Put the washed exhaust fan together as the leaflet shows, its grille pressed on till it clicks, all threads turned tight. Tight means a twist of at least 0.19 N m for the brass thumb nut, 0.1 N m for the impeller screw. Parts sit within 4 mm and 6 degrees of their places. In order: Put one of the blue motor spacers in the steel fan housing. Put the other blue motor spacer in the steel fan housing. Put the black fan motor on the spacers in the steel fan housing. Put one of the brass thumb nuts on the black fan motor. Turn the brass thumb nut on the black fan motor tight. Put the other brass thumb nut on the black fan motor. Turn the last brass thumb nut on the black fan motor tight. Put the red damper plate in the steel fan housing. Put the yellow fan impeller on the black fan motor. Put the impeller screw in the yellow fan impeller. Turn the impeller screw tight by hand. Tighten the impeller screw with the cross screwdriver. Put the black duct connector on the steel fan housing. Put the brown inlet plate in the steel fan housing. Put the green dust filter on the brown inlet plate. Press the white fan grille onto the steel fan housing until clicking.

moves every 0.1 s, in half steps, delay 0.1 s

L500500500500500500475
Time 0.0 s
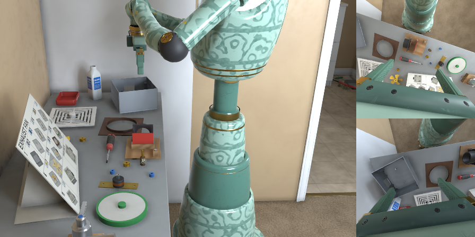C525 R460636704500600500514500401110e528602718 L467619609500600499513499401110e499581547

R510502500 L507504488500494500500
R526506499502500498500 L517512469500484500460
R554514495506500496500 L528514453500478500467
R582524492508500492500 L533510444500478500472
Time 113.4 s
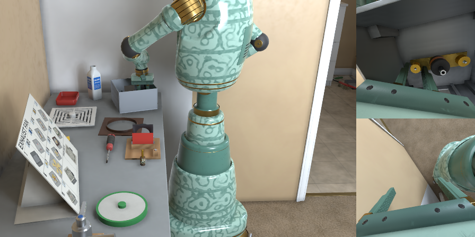C525 R558703762534594510470521407110e603621739 L459698737506600502401506487032e453614670

L500500500494392496500
L500500500494392496500e500500498
L500500500492392496500
L500498500492392496500
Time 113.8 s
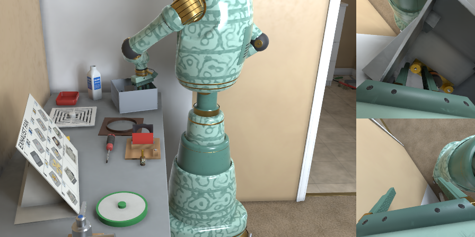C525 R558703762534594510470521407110e603621739 L459699737506600502433506426032e454614669

L502498500494392496500
L500500498494392496500
L500500498492392496500
L500500500492400496500e500500500
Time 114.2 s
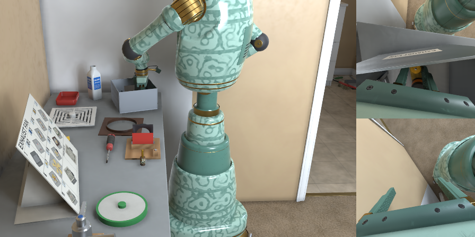C525 R558703762534594510470521407110e603621739 L459698737507600502507502400032e454615669

L500500502496436498500
L500498500500476500500
hold
L500500500500500500489
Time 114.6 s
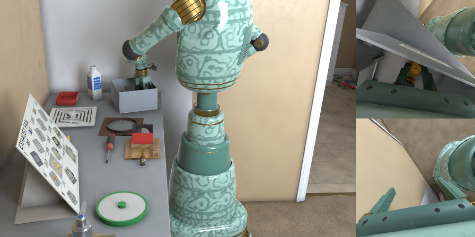C525 R558703762534594510470521407110e603621739 L460698737507600502553499415032e454616668

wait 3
L500500500
hold
hold
L500500500502546502500
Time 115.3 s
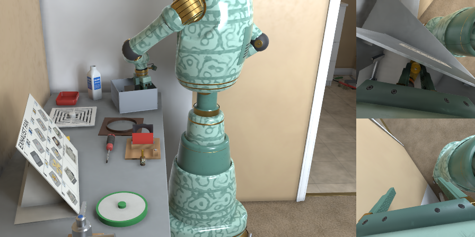C525 R558703762534594510470521407110e603621739 L459698737507600502553498415024e454616668

L500500500506590504500
L500500500508608504500
L500500500508606504500
L500500500508608504500
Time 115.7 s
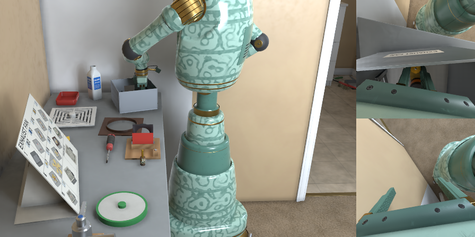C525 R558703762534594510470521407110e603621739 L459699737506600502484503401024e454615669

L500500500508608504500e496492504
L500498500508608504500
L500498500508608504500
L500498500508610502500
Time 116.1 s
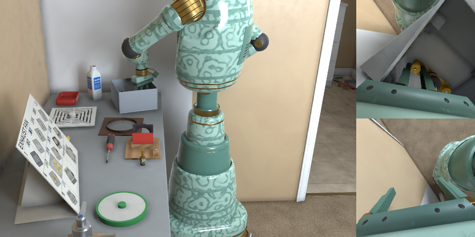C525 R558703762534594510470521407110e603621739 L459699737506600502424506436024e454614669

L500498500508608502500
L500498500508608504500
L500498500508606504500
L500498500506608504500e496492504
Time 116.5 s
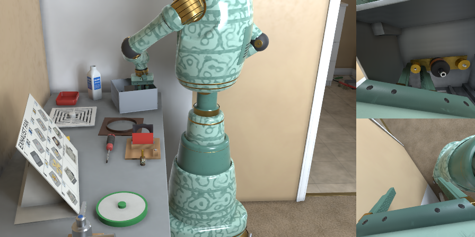C525 R558703762534594510470521407110e603621739 L459699737507600503402506520024e453614669

L500500500506608506500
L500500500508610506500
L500500500508610504500
L500498500508608504500
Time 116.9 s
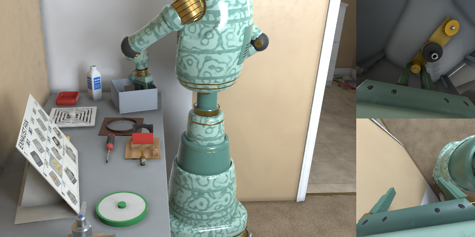C525 R558703762534594510470521407110e603621739 L459699737506600502447502585024e453613670

L500498500508608504500
L500500500508608504500e496492500
L500500500508606504500
L500500500508608504500
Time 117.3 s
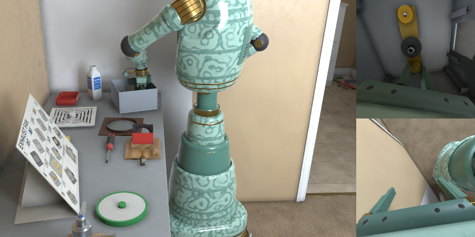C525 R558703762534594510470521407110e603621739 L459699737507600502514497599024e453612670

L500500500510608504500
L500498500510608504500
L500498500508608504500
L500498500508608502500
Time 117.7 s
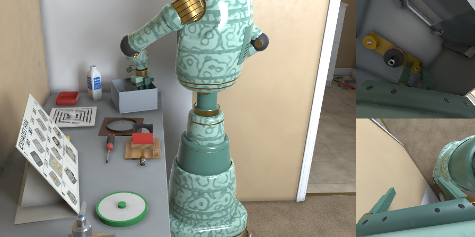C525 R558703762534594510470521407110e603621739 L459699737506600502586493550024e452612670

L500498500508600502510
L500498500506562502508
L500500500502524502500
L500500500500504500500e498494504
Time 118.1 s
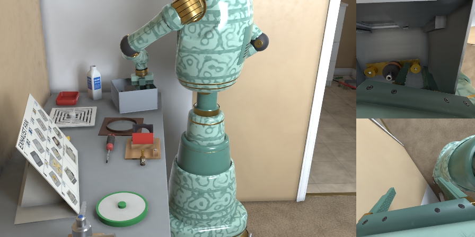C525 R558703762534594510470521407110e603621739 L459698737507600503600493503032e452612670

L502500500500492498500
L500500500498454498500
L500500498494414498500
L500498500492396496500
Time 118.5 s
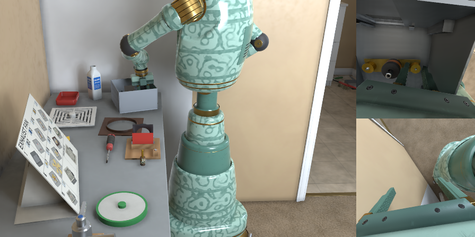C525 R558703762534594510470521407110e603621739 L459699737507600503596493526032e452611670

L502500500492394496500
L500500500492392496500e498498502
L500500500492392496500
L500498500492392496500
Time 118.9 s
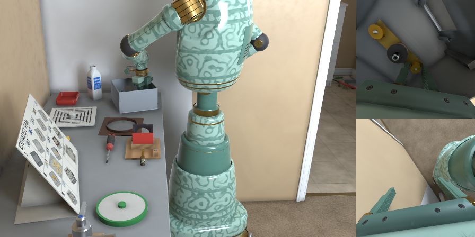C525 R558703762534594510470521407110e603621739 L459699737506600503549495587032e452612670

L502498500494390496500
L500500500494390496500
L500500500492392496500
L500500500492392496500e500498504
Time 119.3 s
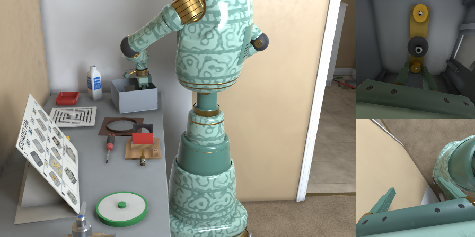C525 R558703762534594510470521407110e603621739 L459699737506600503462500592032e453613670

L500500500492392496500
L500498500492392496500
L500498498492392496500
L500500500494392496500
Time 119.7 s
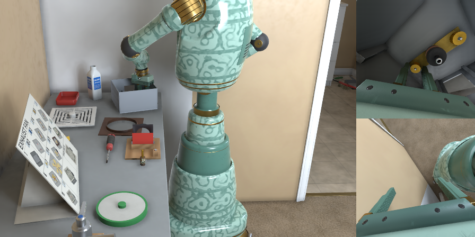C525 R558703762534594510470521407110e603621739 L459698737506600502411504546032e453613670

L500500500494392496500
L500500500492392496500e500500502
L500500500492392496500
L500498500492392496500
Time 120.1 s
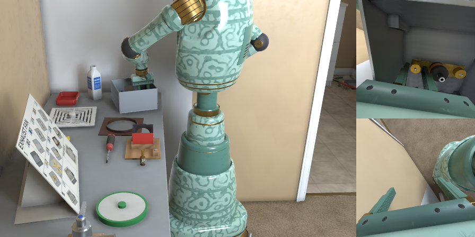C525 R558703762534594510470521407110e603621739 L459699737506600502406506467032e453614670

L500498498494394496500
L500500500494392496500
L500500500492390496500
L502500500492392496500e502500500
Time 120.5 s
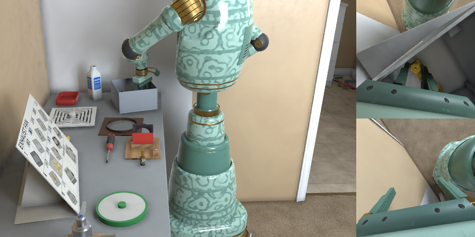C525 R558703762534594510470521407110e603621739 L459699737506600502458504410032e454615669

L502500500494392496500
L500498500494392496500
L500500498494400496500
L500500500496436498500
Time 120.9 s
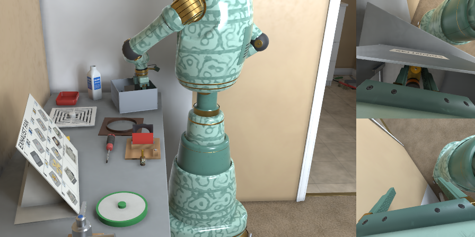C525 R558703762534594510470521407110e603621739 L459698737507600502535500406032e455615669

hold
hold
L500500500500500500489
hold
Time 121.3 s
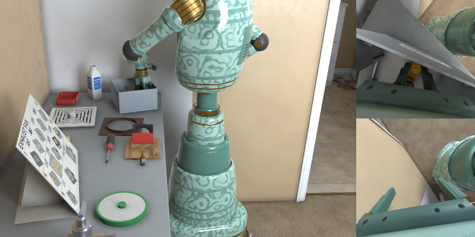C525 R558703762534594510470521407110e603621739 L459699737507600502552498415032e455616669

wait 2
L500498500500502500497
hold
L500498500500500500500
hold
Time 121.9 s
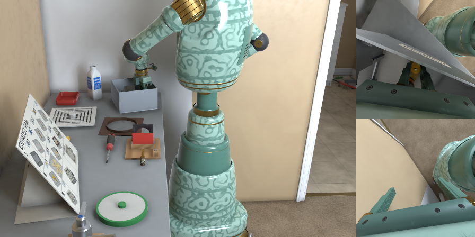C525 R558703762534594510470521407110e603621739 L460699737507600502552498415024e455616669

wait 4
L500496500
hold
hold
L500496500504544502500e494492502
L500496500506588504500
L500498500506606504500
L500498500506608504500
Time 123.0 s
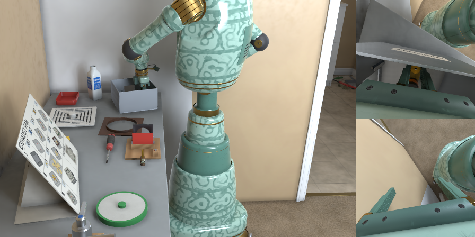C525 R558703762534594510470521407110e603621739 L460699737507600502523501403024e454615669

L500498500508608504500
L500498500508608504500
L500498500508608504500
L500498500508610504500e494492500
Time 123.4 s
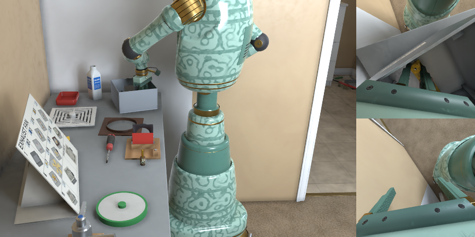C525 R558703762534594510470521407110e603621739 L460698737506600502447505416024e454615669

L500498500508608504500
L500498500508608504500
L500498500508608502500
L500498500508608504500
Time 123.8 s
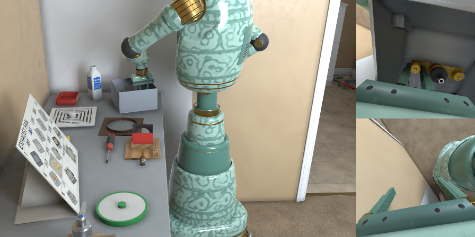C525 R558703762534594510470521407110e603621739 L459698737506600502401506491024e453614669

L500498500508608504500
L500498500506608504500
L500498500506608504500e496492504
L500498500508608504500
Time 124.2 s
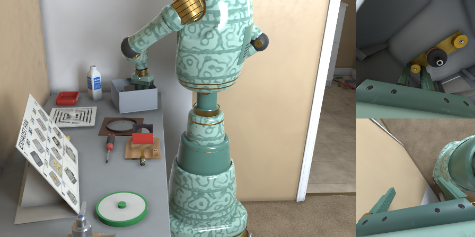C525 R558703762534594510470521407110e603621739 L459698737507600502418504557024e453613669

L500498500508608504500
L500498500508608504497
L500500500508608506497
L500500500508608506500
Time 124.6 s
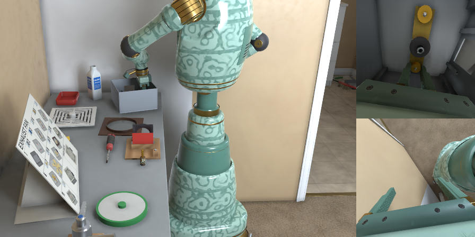C525 R558703762534594510470521407110e603621739 L459698737507600502494498600024e453613670

L500500500508608504500e496492502
L500498500508608504500
L500498500508610504500
L500498500508608504500
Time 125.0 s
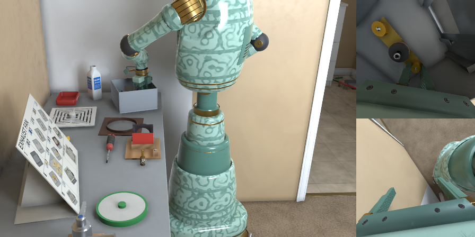C525 R558703762534594510470521407110e603621739 L459698737506600502568494573024e452612670

L500498500508608504500
L500498500508600502508
L500498500506564502500
L500500500502524500500
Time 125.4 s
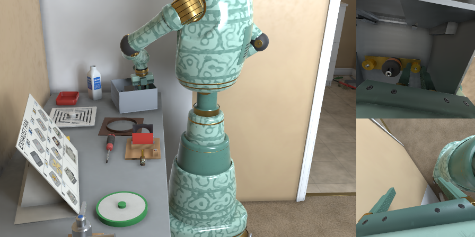C525 R558703762534594510470521407110e603621739 L459698737507600502599493514031e452612670

hold
L502500500500492500500
L500498500498454498500
L500498498494416496500e498496500
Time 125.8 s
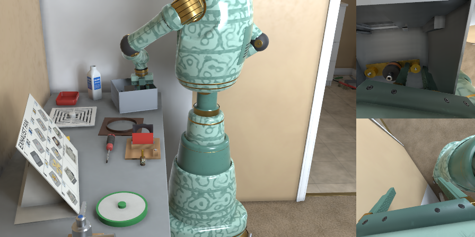C525 R558703762534594510470521407110e603621739 L459698737507600502600493506032e452612670

L500500498492396496500
L500500500492392496500
L502500500492390496500
L500498500492392496500
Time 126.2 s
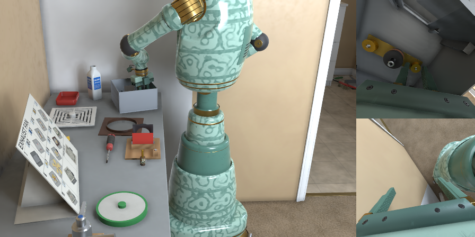C525 R558703762534594510470521407110e603621739 L459698737507600503572493569032e452612670

L500500500492392496500
L500500500492394498500e498498502
L500500500492394498500
L500498500492392496500
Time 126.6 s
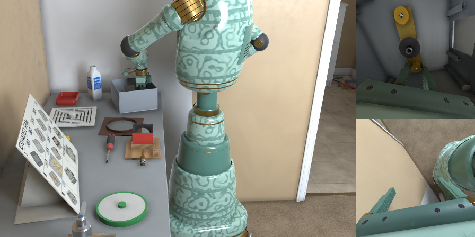C525 R558703762534594510470521407110e603621739 L459698737506600503501497600032e453612670

L500498500494392496500
L500500500494392496500
L500500500492392496500
L500500498492392496500e500498502
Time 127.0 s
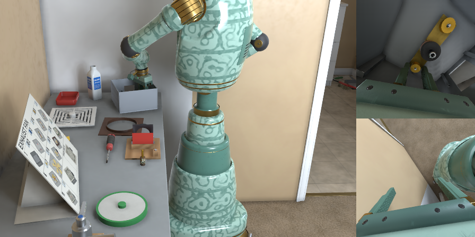C525 R558703762534594510470521407110e603621739 L459698737506600503429502570032e453613669

L502500500492394496500
L500498500494392496500
L500498500494392496500
L500500498492392496500
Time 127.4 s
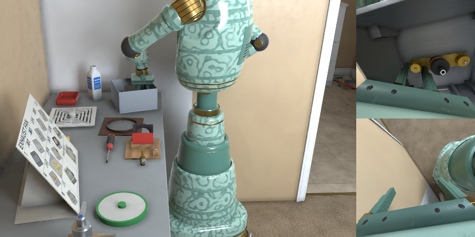C525 R558703762534594510470521407110e603621739 L459698737506600502401506488032e453614669

L500500500492390494500
L500500500494392496500e500500500
L500500498492392496500
L500498500492392496500
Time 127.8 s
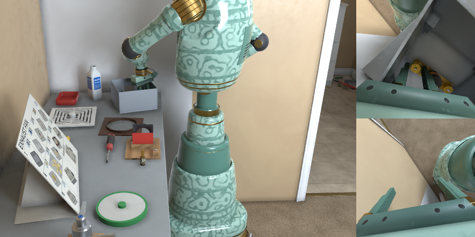C525 R558703762534594510470521407110e603621739 L459698737506600502433506426032e454614669

L502498500494392496500
L502500500494392496500
L500500500492394496500e500502500
L500500500492400496500
